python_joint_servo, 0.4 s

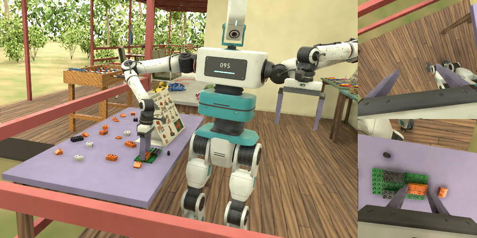R joints 62 71 -101 121 -119 64 -45, 313 -315 27, 1 0 -100, 98 21 1, 62. L joints -3 113 12 125 114 -83 36, 328 363 325, 0 0 -100, 0 -100 0, 128. Torso joints 400. Base. Camera 1543 430 618, -88 -41 -26, -44 90 7
right.servo_j([1.089, 1.240, -1.762, 2.105, -2.081, 1.117, -0.783])
right.gripper.move(0.062)
left.servo_j([-0.054, 1.979, 0.207, 2.173, 1.989, -1.457, 0.633])
left.gripper.move(0.128)
torso.move(0.400)
base.move(0.000, 0.000, 0.000)

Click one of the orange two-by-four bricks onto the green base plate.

right.servo_j([1.063, 1.217, -1.772, 2.065, -2.099, 1.082, -0.784])
right.gripper.move(0.052)
left.servo_j([-0.072, 1.991, 0.220, 2.167, 1.996, -1.451, 0.632])
torso.move(0.399)
